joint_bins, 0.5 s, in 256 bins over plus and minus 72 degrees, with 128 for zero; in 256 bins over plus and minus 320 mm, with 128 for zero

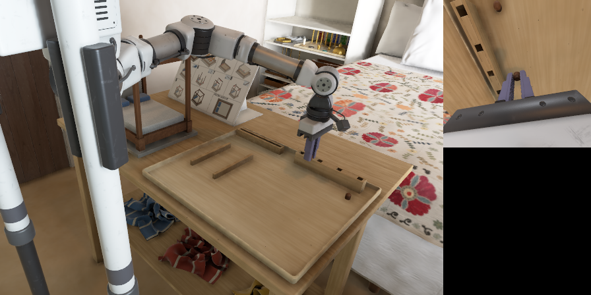R joints -4 96 103 88 84 77 23, 684 -351 93, 1 0 -100, -96 27 -1, 14. Torso joints 664. Base. Camera -175 -510 571, 77 40 -49, 49 -87 5

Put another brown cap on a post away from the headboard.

95 140 118 150 119 134 140 16 128 128 128 128
